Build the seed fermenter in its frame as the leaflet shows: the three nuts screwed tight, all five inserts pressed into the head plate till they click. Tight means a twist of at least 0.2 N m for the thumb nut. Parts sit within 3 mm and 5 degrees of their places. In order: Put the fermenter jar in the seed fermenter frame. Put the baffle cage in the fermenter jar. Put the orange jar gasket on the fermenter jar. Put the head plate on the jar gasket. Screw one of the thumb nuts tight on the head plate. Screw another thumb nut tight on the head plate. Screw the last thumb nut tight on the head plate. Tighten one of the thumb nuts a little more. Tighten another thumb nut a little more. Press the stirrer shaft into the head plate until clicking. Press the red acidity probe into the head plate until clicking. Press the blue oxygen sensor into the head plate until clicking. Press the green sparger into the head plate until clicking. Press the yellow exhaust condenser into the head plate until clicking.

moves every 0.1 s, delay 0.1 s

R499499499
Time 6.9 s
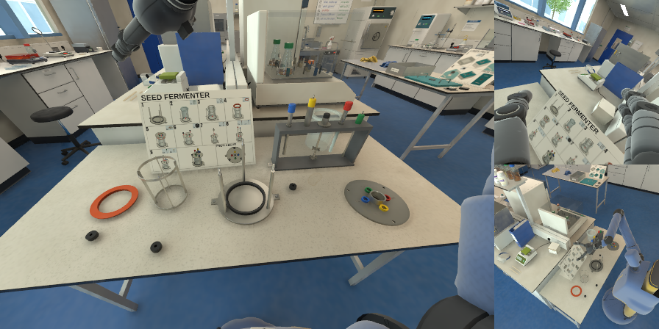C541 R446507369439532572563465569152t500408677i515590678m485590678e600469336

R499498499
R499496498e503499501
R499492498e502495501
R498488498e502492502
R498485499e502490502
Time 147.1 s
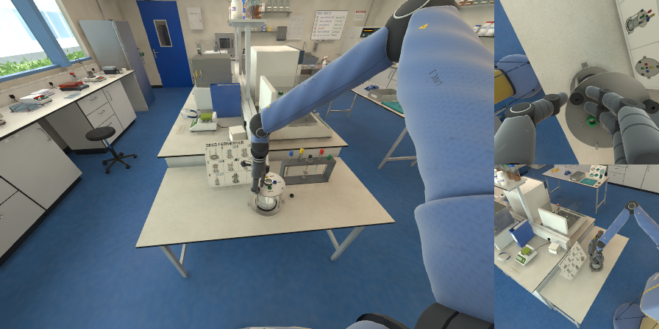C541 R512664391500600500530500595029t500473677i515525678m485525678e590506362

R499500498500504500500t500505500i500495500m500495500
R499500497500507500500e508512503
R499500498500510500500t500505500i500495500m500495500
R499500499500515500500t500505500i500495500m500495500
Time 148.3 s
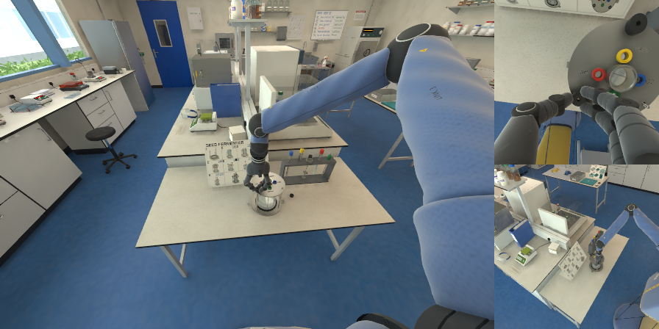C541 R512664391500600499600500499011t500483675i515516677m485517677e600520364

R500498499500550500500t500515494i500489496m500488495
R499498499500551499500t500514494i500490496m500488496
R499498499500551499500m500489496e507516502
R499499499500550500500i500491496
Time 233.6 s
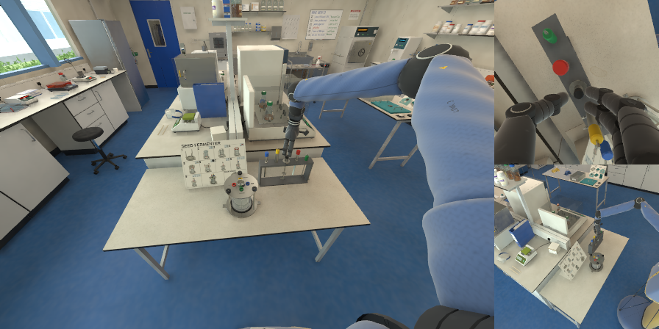C541 R561651451500600499459499409027t500474676i515524678m485525678e612526361

R497508498
R497518498
R497522498
R497517498
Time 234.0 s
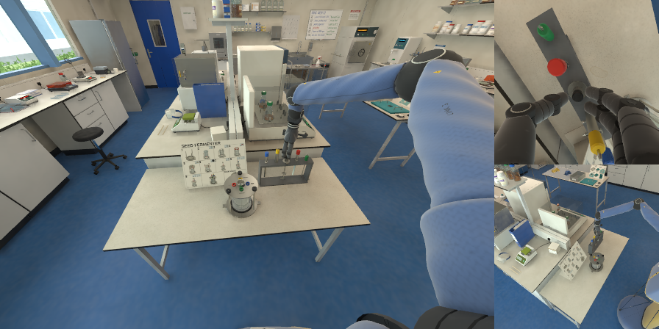C541 R561657451500600499459499409027t500474676i515524678m485525678e612530362

R498510497
R499502498
hold
hold
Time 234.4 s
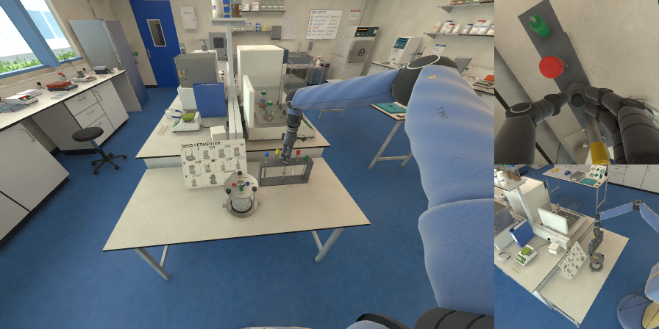C541 R560660450500600499459499409027t500474676i515524678m485525678e612532362

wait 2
Rt500505500i500496500m500495500
R499499498
R499500498i500496500m500495500
Rt500504500i500496500m500495500
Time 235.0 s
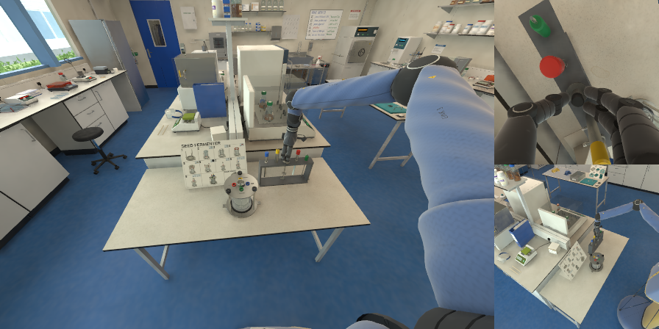C541 R560660450500600499459499409020t500478676i515521678m485521678e612532362

R500500499t500504500i500496500m500495500
Rt500499500i500496500m500495500
Ri500496500m500494500
Ri500496500m500494500
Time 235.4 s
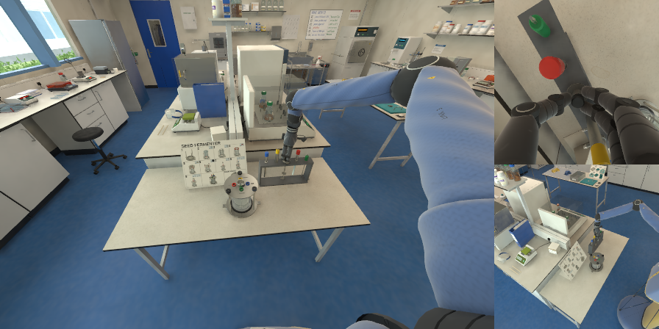C541 R560661450500600499459499409014t500479677i515516678m485515679e612532362

Rt500501500i500501500m500499499
Rt500507498i500497499m500496498
Rt500512496i500493497m500493496
Rt500514494i500490496m500489495
Rt500510496i500493497m500491496
Rm500492497
hold
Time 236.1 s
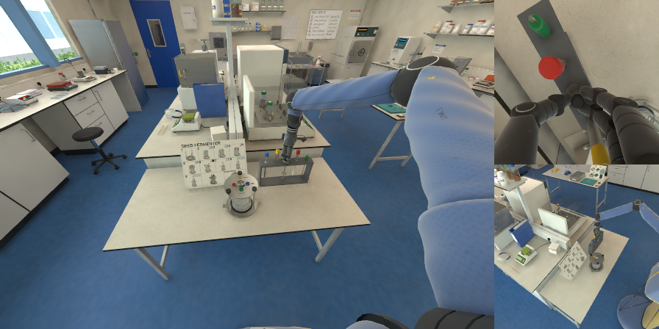C541 R560661450500600499459499409009t500481676i515514677m485513678e612532362

hold
hold
hold
R499497498
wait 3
R499484498
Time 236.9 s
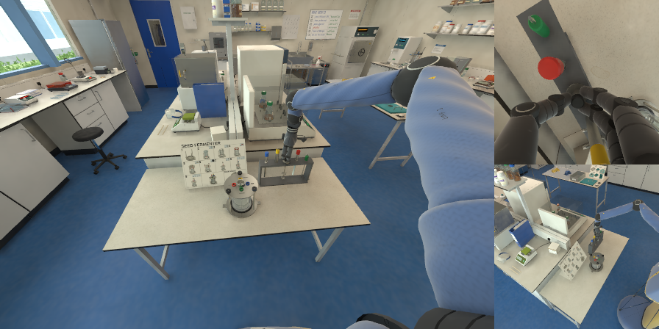C541 R560661450500600499459499409010t500481676i515515677m485513678e612532362

R499472498
R499463499t500510496i500492497m500491497
R498463498e495483498
R498467499t500512496i500491497e495485498
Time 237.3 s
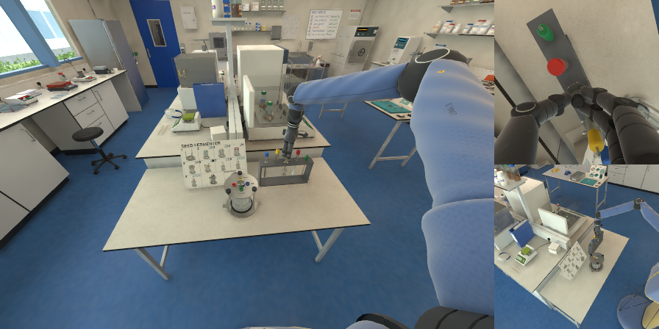C541 R560650450499600500459500409009t500481676i515515677m485513678e613525360

R499476499t500513495i500490496m500489496e495491500
R499487499t500514495i500489496e496498501
Rm500488495e496501502
hold
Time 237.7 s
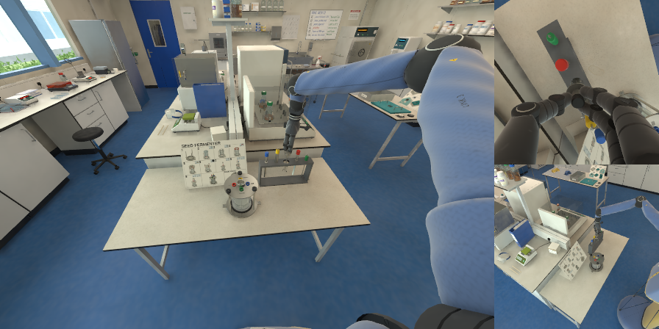C541 R560642450499600500459499409009t500482676i515514677m485513678e613522359

hold
R500493499499500500500
R500488500
R499482500499500500500
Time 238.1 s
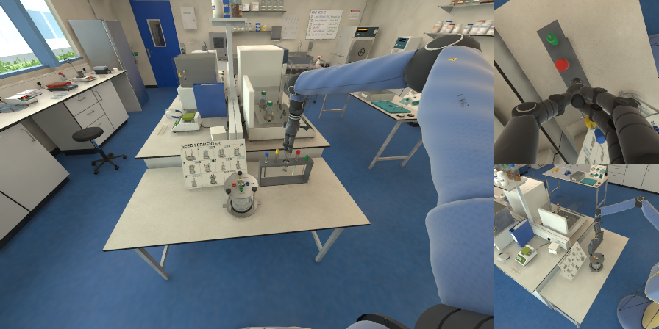C541 R560642450499600499459499409009t500482676i515514677m485513678e612522359

R498477499
R499473498
R500471498
R499471498
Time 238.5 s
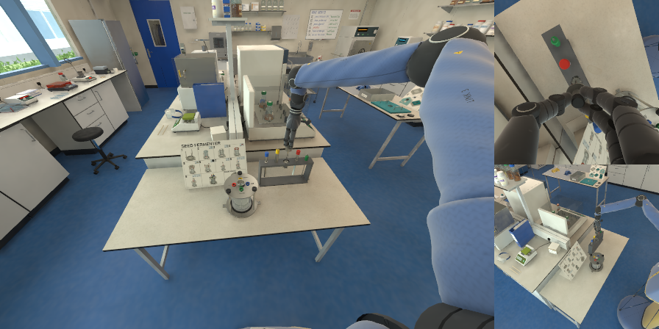C541 R561633450499600498459498409009t500482676i515514677m485512678e612517358

R498470499
R498471499e492488499
R499469499e492487498
R499463499e492485497
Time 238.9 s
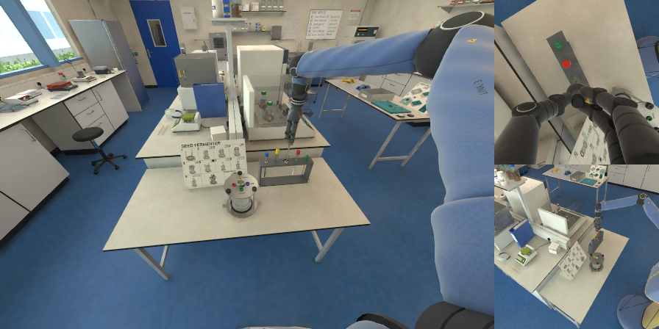C541 R560621450499600498459498409009t500482676i515514677m485512678e611510356

R499456498e490482497
R498449498e485472494
R497448496499499500500e480466492
R489449492500496500500e480469493
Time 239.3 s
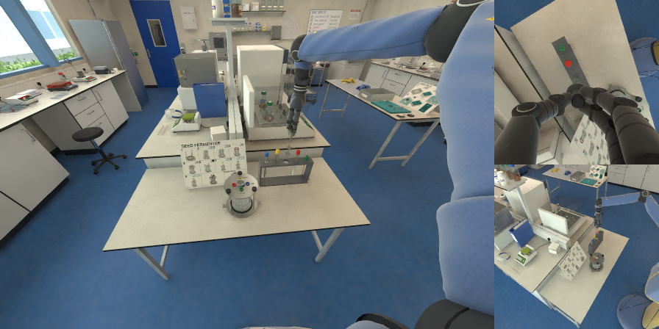C541 R560604450499600498459498409009t500482676i515514677m485512678e607498352

R479454486500492500500e480468491
R465469476500486499500e480469490
R454484467499481499500e483477492
R446500461499477500500e488489497
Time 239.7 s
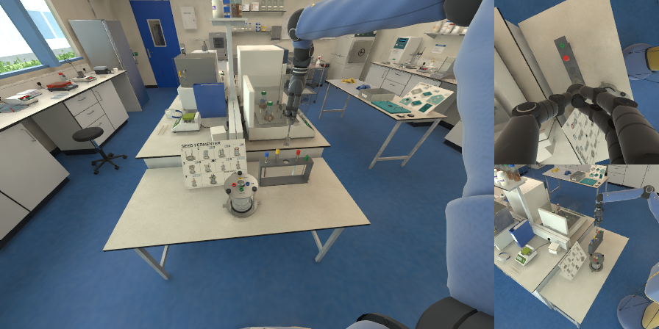C541 R550589443500600498474498404009t500482676i515514677m485512678e601485347

R444508459499476500500e490495500
R443513459499476500500e488497503
R442514459499476501500e487501506
R442515459499476501500e486506509
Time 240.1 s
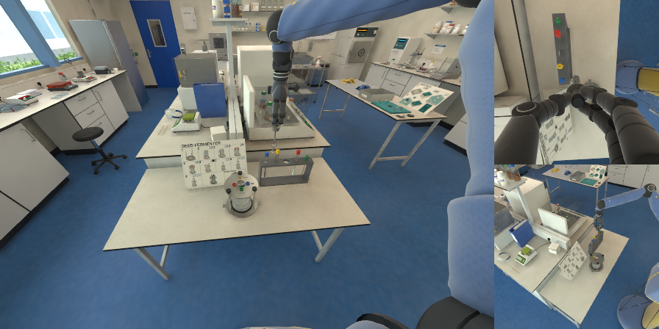C541 R527593427501600498508498400009t500482676i515514677m485512678e596482347

R442515458500476501500e483506510
R442515458500476501500e477503510
R444515460499477501500e473502510
R450520464499480501500e474507511
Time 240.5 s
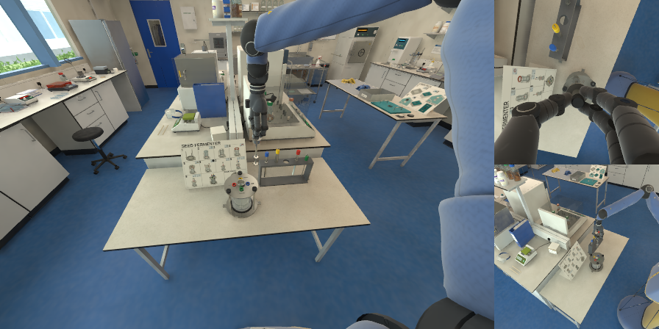C541 R504600410501600498542498409009t500482676i515514677m485512678e587482350

R460525472499484501500e478512513
R477528483500490501500e487516513
R491526493e495517512
R499516498e500513508
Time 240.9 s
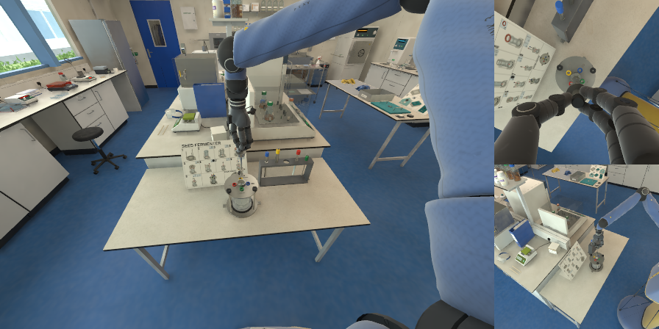C541 R491610401502600498559497419009t500482676i515514678m485512678e581486355

R500504499
R499498498500500500500t500514494i500488495m500489496
hold
hold
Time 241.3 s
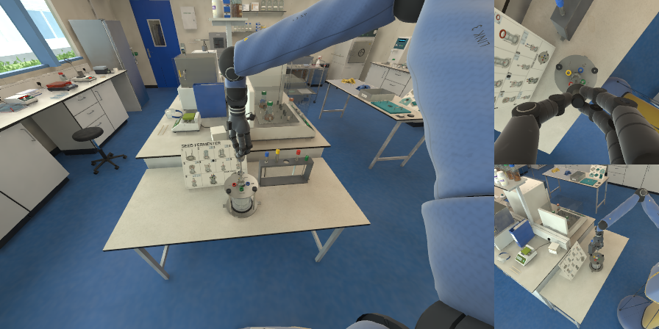C541 R490613400501600498559498419009t500482676i515514678m485512678e580487355

R498500500
R498502500499500500500
R498503499
R499503498
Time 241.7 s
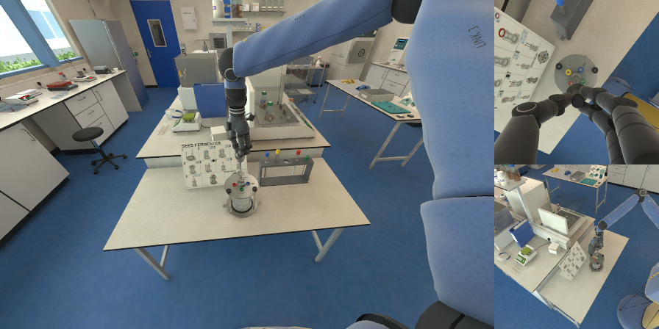C541 R490615401501600497559497419009t500482676i515514678m485512678e580488356

R499503498
R499502498
R499502499
R499503499
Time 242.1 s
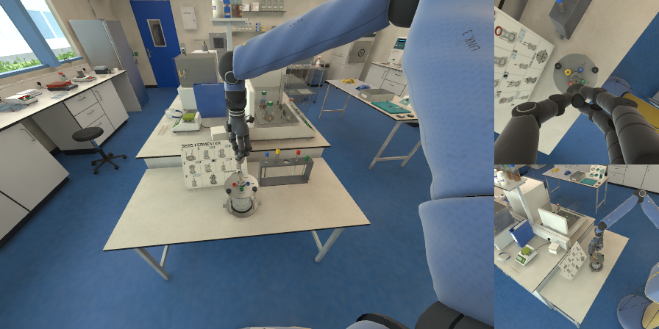C541 R490617401501600497559497419009t500482676i515514678m485512678e580489356

R499504499
R499503498
R499501498
hold
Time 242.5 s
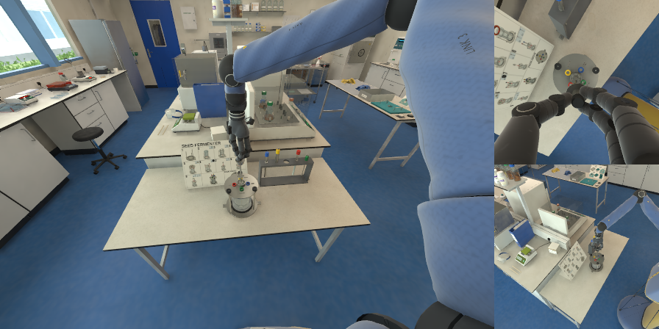C541 R490619401501600497559497419009t500482676i515514678m485512678e580491357

hold
hold
hold
hold
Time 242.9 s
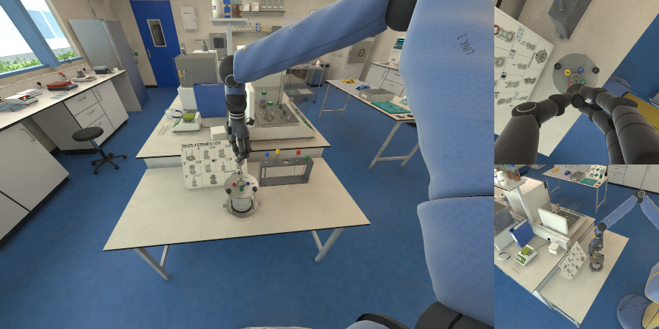C541 R490619401501600497559497419009t500482676i515514678m485512678e580491357

hold
R498499499
hold
R499498498
hold
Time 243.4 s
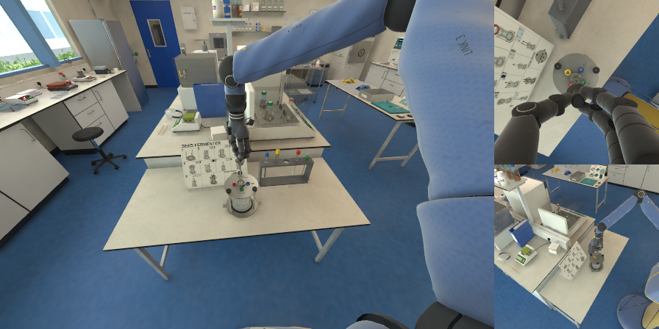C541 R490619401501600497559497419009t500482676i515514678m485512678e580491357

R499505498t500521490i500483492m500484493
R499520499t500523489i500481491m500482492
R499532499t500524489i500480491m500481492e498521511
R499536500e498523512
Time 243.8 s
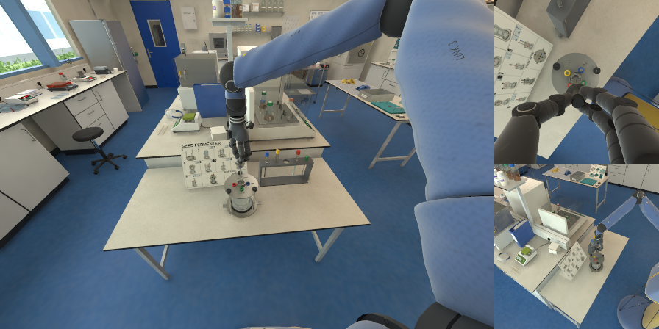C541 R490627401501600497559497419008t500483676i515514677m485512678e579495360

R499536499501500501500e498523512
R500536498e498524512
R500535498e497525511
R500534498e496525511
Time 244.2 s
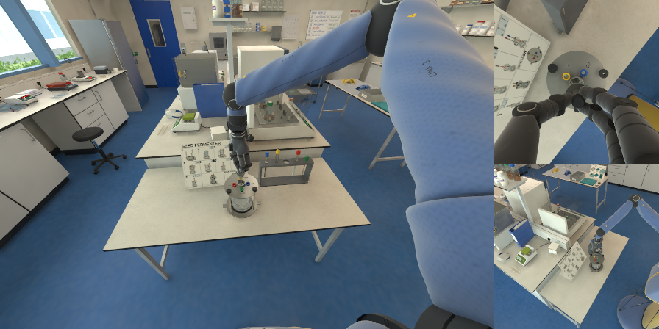C541 R490643401501600497559497419007t500483676i515514677m485512678e578505364

R499527499
R499519499
R499512498
R499510498
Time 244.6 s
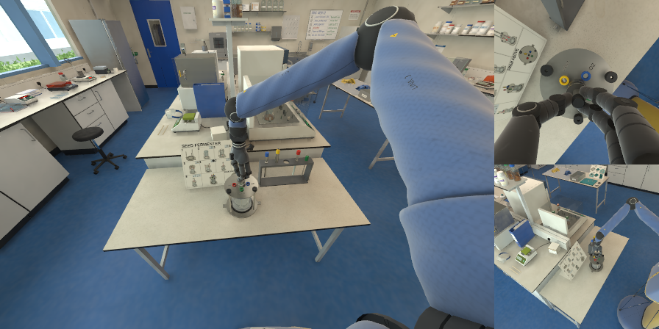C541 R490653400501600497559497419007t500483676i515514677m485512678e577511367

R499510499
R499510499
R499508499
hold
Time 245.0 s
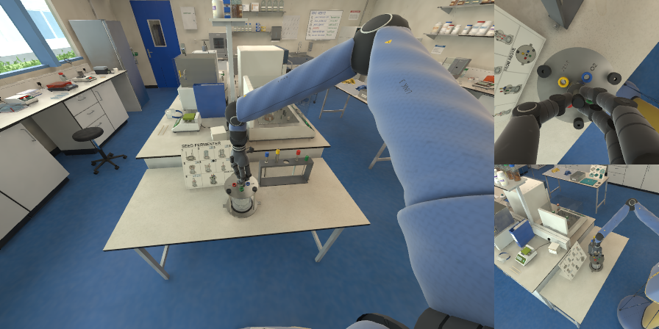C541 R490656401500600498559498419007t500483676i515514677m485511678e576514369

R499507498i500482492m500481491
hold
hold
R499500498
R499494498
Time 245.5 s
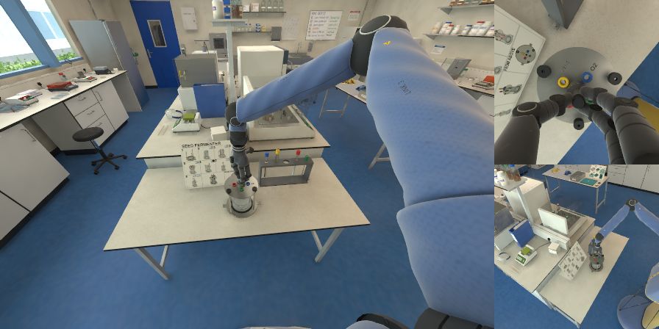C541 R490656401500600498559498419007t500483676i515514677m485511678e576514369

R499494498
R499494498
hold
hold
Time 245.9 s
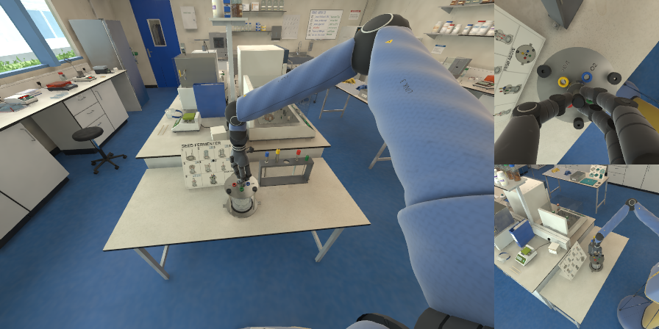C541 R490656400500600497559498419007t500483676i515515677m485511678e577513367

R499496499t500515494i500488496m500489495
Rt500503499i500498499m500498499
R499497498t500499500i500501500m500501500
R499498499t500498500i500502500m500502500
Rt500497499i500503499m500503499
Rt500494499i500506499m500508499
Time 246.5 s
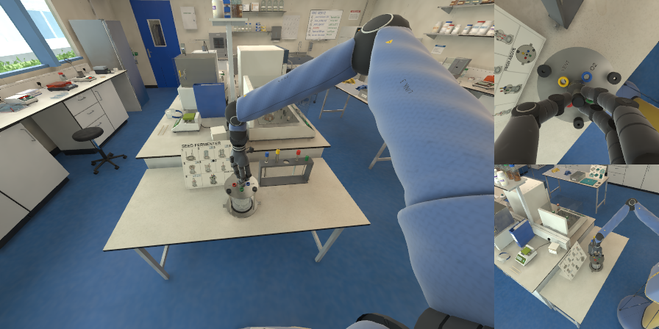C541 R490656401500600498559498419012t500481676i515518678m485514679e577513368

Rt500494500i500507500m500511499
Rt500497501
Rt500499501i500502501m500504501
R499499498
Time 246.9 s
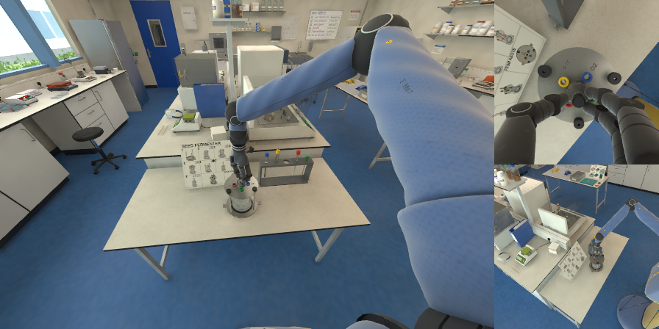C541 R490656401500600498559498419026t500475676i515524678m485524677e577513368

R499490498t500499500
R499474499e501485494
R502460501501499499500e502475490
R507454503501498498500i500501500e503470487
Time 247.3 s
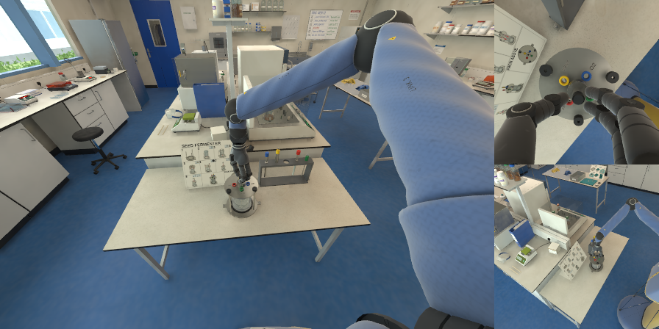C541 R490649401500600498559498419027t500474677i515524678m485524678e578507365

R520461508504496495500e503472487
R538475516508493490500e510488493
R552488521510490487500e514496495
R559495524512488486500e513493494
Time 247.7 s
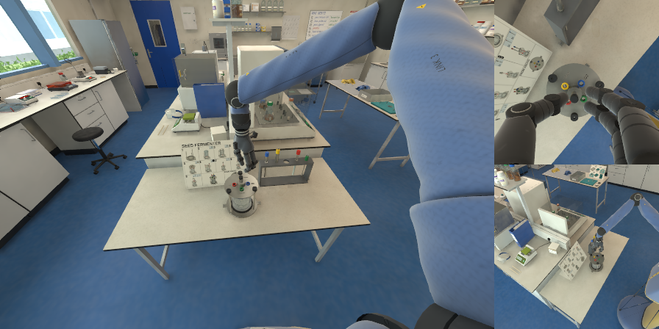C541 R502636407509599506565499424027t500474676i515525678m485524678e583499361

R561498524514488486500e511488491
R561497523515488486500e521496493
R561497523515488487500e531509496
R562498523516488488500
